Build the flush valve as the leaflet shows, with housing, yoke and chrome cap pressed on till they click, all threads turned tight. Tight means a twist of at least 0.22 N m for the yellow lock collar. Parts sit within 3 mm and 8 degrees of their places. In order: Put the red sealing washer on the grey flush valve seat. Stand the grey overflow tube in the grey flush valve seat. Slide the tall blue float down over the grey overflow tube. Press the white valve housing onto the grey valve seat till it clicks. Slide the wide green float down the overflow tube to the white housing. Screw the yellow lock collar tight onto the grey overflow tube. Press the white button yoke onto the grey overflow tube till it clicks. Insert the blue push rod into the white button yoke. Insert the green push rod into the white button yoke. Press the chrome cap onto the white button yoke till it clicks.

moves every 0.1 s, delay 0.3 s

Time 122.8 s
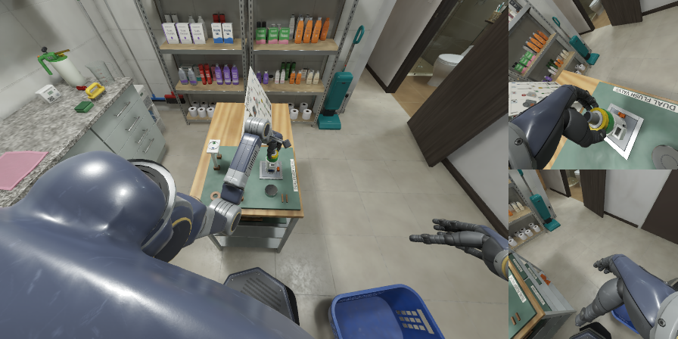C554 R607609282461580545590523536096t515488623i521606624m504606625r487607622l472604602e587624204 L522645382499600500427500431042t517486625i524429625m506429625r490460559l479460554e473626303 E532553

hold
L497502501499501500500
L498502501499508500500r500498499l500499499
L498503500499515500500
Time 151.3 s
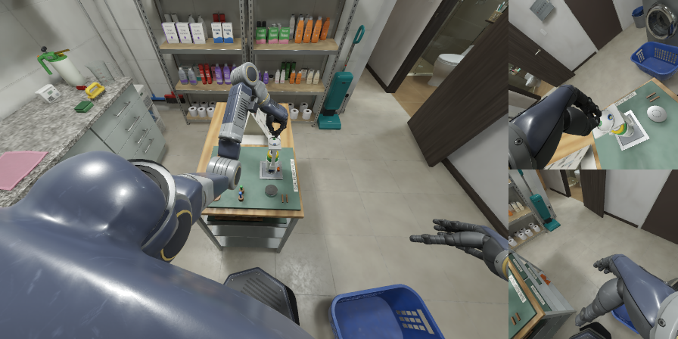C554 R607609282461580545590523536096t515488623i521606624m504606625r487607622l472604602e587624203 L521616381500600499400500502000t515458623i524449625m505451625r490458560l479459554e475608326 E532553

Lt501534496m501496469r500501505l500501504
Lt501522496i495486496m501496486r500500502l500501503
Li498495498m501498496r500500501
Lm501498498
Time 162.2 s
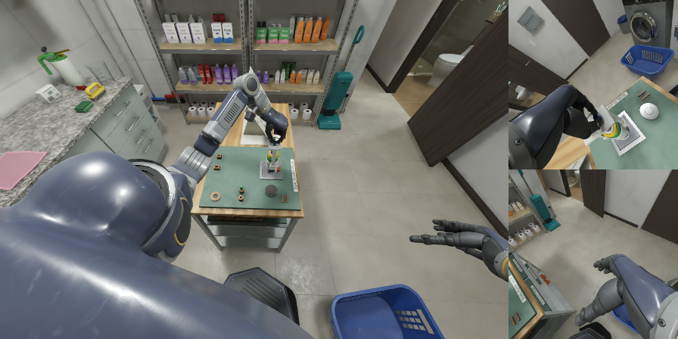C554 R607609282461580545590523536096t515488623i521606624m504606625r487607622l472604602e587624203 L521623377500600500401500516001t515465624i516442625m507455563r490457556l478459551e451604330 E532553

Lt502490497i501508497
L498501500t501495499i501504499
Lt499500500i500499500
L498500499t500502500i500498500
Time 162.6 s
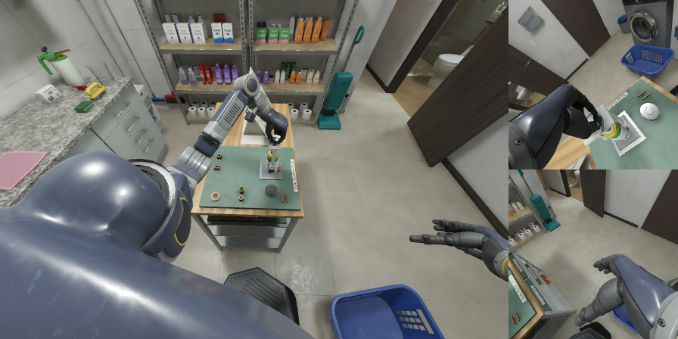C554 R607609282461580545590523536096t515488623i521606624m504606625r487607622l472604602e587624204 L521623377500600500401500516001t515465624i516442625m507455563r490457556l478459551e451604331 E532553

L498498499t500503500i499497500e502494505
L499495499t500503500i499496500
L498491499t500509500i499491500m500501503r500502502l500501501
L493489495500501500500t500511500i500489500r500503504l500501503
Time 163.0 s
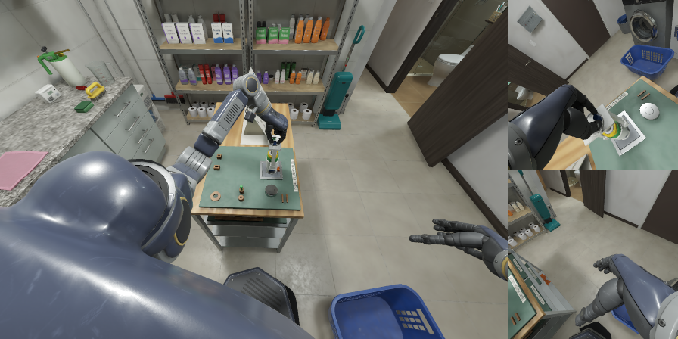C554 R607609282461580545590523536096t515488623i521606624m504606625r487607622l472604602e587624203 L521623377500600500401500516005t515467624i516439625m507455563r490457556l478459551e450604331 E532553

L487491491500502500500t500510500m500501507r500502507
L478501485500502499500i500495500m499500506l501501505
L470511479500503500500m499500506r500500503
L466518476500503500500m500500504r500500502l500500503
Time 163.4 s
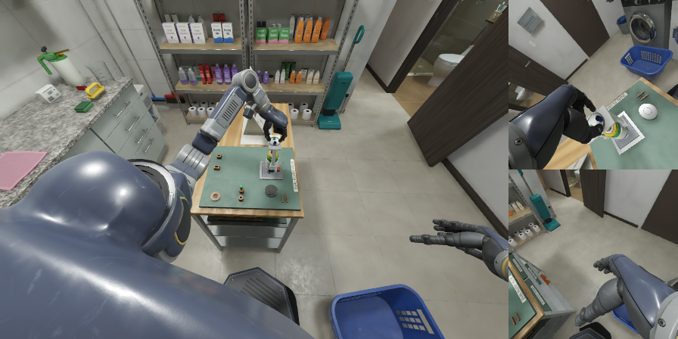C554 R607609282461580545590523536096t515488623i521606624m504606625r487607622l472604602e587624203 L519619375500600500401500517019t515476624i515430625m507456566r490459559l478460553e450603331 E532553

L464522474499503500500m500500502r500500502l500500502
L464523474499503500500m500500501r500500502
L464523474500503500500m500500501r500500502e485518471
L464524475500503500500l501500501e485516470
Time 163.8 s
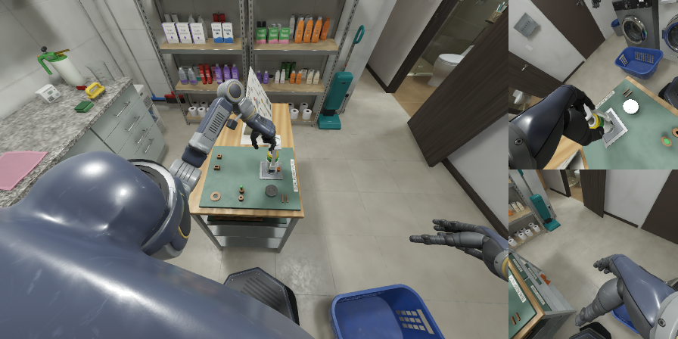C554 R607609282461580545590523536096t515488623i521606624m504606625r487607622l472604602e587624203 L505626365500600500402500521024t515480624i515426625m506456573r490460564l478460558e441613320 E532553

L466524476499503500500e484512472
L472528480499503501500e489510474
L479532486
L489534493500501500500
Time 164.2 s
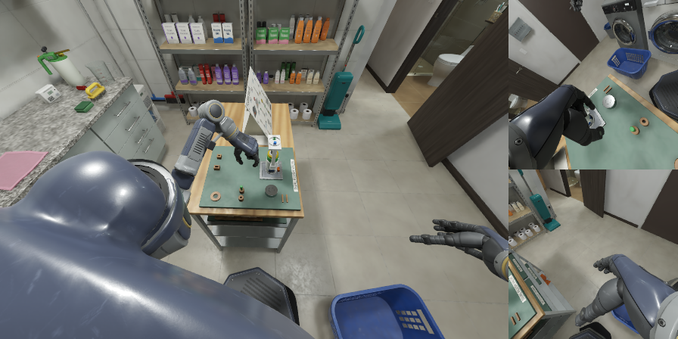C554 R607609282461580545590523536096t515488623i521606624m504606625r487607622l472604602e587624204 L490636354501600500403501525024t515480624i515426625m506456574r490460566l479460559e433621305 E532553

L495533497500501500500
L498525499
L498515500
L498507500
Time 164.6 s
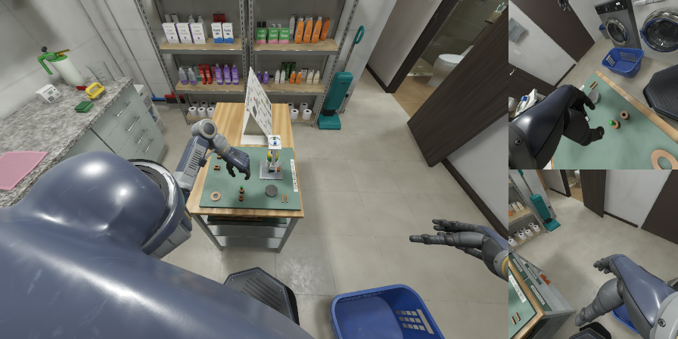C554 R607609282461580545590523536096t515488623i521606624m504606625r487607622l472604602e587624204 L484651350500600500404500528024t515480624i515426625m506456574r490460566l479460559e434626294 E532553

hold
L499500499
hold
Lt500496500i500503500
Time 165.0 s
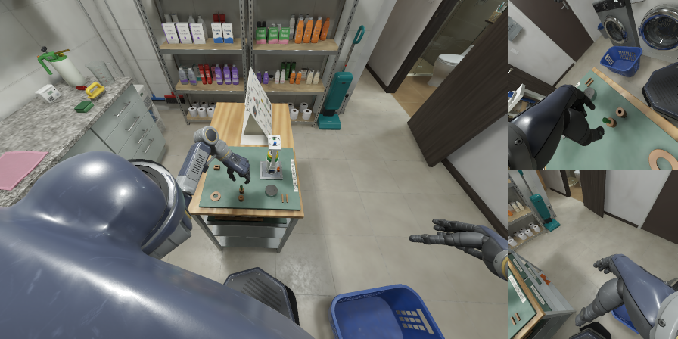C554 R607609282461580545590523536096t515488623i521606624m504606625r487607622l472604602e587624204 L484655350500600500404500528024t515480624i515426625m506456574r490460566l479460559e435627293 E532553

L498504500t500495500
L498508500i500503500
L499514500t500496500i500503500
L499519500t500496500i500503500
L499520500i500503500
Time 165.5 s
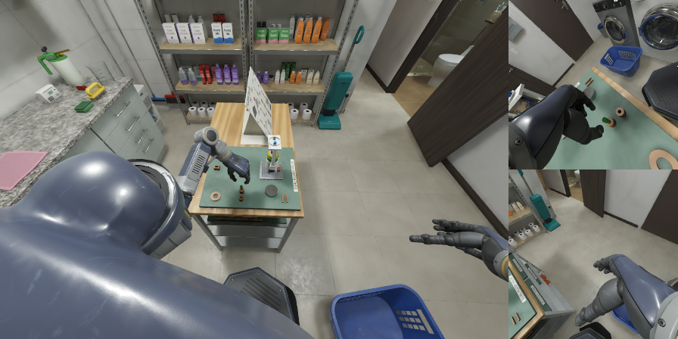C554 R607609282461580545590523536096t515488623i521606624m504606625r487607622l472604602e587624204 L484656350500600500404500528019t515477624i515428625m506456574r490460566l479460559e435627293 E532553

L499517499t500496500i500503500
L498511499t500496500i500503500
L498506500t500496500i500503500
Lt500496500i500503500
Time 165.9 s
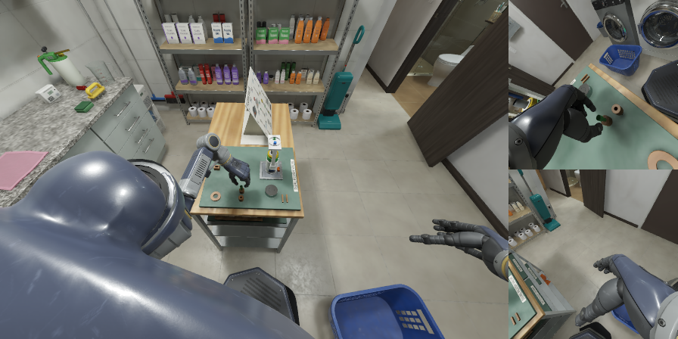C554 R607609282461580545590523536096t515488623i521606624m504606625r487607622l472604602e587624204 L485664350500600500404500528013t515472624i515432625m506456574r490460566l479460559e437629290 E532553

Lt500496500i500503500
Lt500496500i500503500
Lt500496500i500503500
Lt500496500i500504500
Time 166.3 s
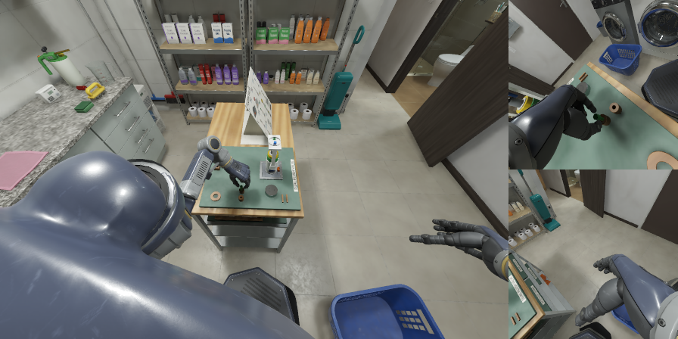C554 R607609282461580545590523536096t515488623i521606624m504606625r487607622l472604602e587624204 L485666350500600500404500528007t515467624i516435625m506456574r490460566l479460559e437629290 E532553

Lt500496500i500504500
Lt500499500i500501500
Lt500495498i500505498m500500499r500500499l500500499
L498501499t501491496i501509497m500500497r500500497l500500497
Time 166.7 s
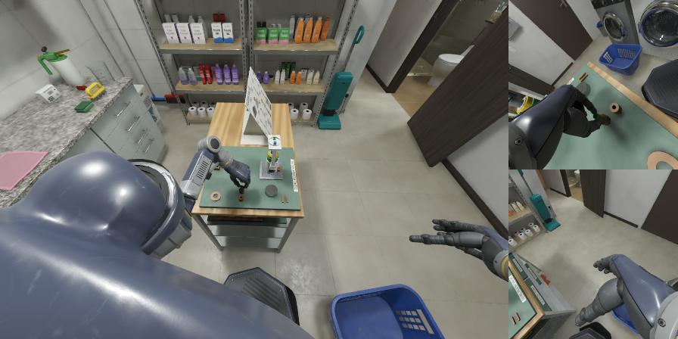C554 R607609282461580545590523536096t515488623i521606624m504606625r487607622l472604602e587624204 L485666351500600500404500528001t515464625i516438625m506456574r490460566l479460559e437629290 E532553

Lt501489496i502510497
Lm500500497r500500497l501500498
Lm500500497r500500497l501499498
Li501510497m500500497r500500497l500499498
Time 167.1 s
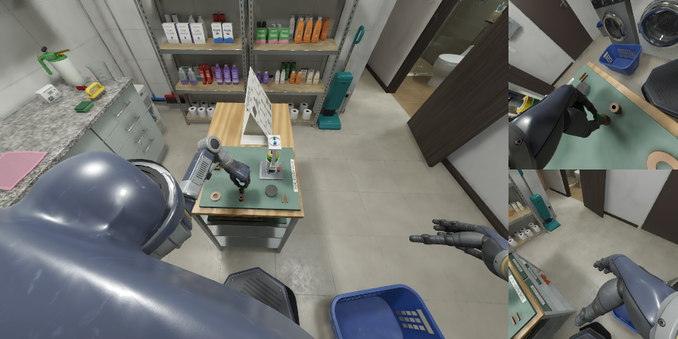C554 R607609282461580545590523536096t515488623i521606624m504606625r487607622l472604602e587624204 L485666350500600500404500528000t515462624i516439625m506456572r490460564l479460557e437629290 E532553

Lm500500497r500500497l500500498
Lm500500497r500500497l500500498
hold
L499496500m500500497r500499497l500499498
